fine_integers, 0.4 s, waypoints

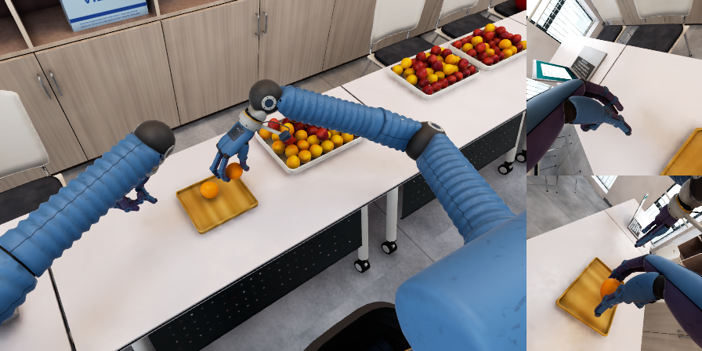R 706 -39 878, 0 0 -100, 0 100 0, 51, tips 15 9 145, 24 74 142, 6 76 142, -10 36 58. L 733 222 889, -2 -15 -99, -26 -95 15, 30, tips 15 -19 144, 24 -64 142, 7 -64 142, -9 -31 71. Camera 127 282 1659, 52 -37 -77, -55 -84 4
70573,-3930,87800,-21,-31391,27,5104,1469,942,14466,2361,7443,14232,586,7649,14242,-964,3614,5759,73326,22156,88853,29653,-4002,54,2966,1524,-1931,14443,2368,-6431,14186,660,-6364,14179,-883,-3139,7062

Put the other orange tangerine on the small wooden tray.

69173,1633,82315,23,-31389,-62,3610,1598,2651,14637,2290,6328,13925,584,6327,13819,-967,3617,5751,72713,22952,85525,29705,-774,21,2956,1509,-1811,14412,2376,-6452,14204,682,-6382,14210,-809,-3143,7076
